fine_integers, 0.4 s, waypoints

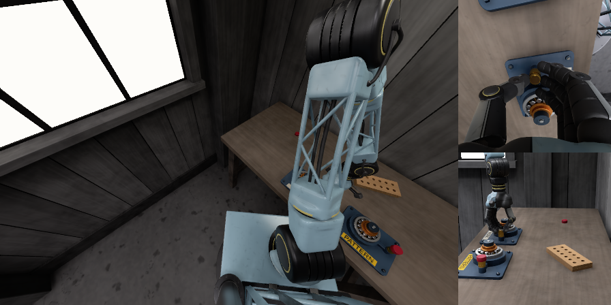R 358 -255 932, 0 0 -100, -54 84 -1, 18, tips 0 -21 176, 30 13 176, 0 21 178, -30 13 176. Base. Camera 14 210 1689, 58 5 -81, 9 -100 0
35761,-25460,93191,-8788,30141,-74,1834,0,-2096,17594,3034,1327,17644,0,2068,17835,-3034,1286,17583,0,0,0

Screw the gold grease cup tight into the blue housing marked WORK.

35533,-25415,93088,-5729,30873,33,2180,0,-2359,17620,3034,1695,17744,0,2168,17835,-3034,1495,17693,1,-1,-1
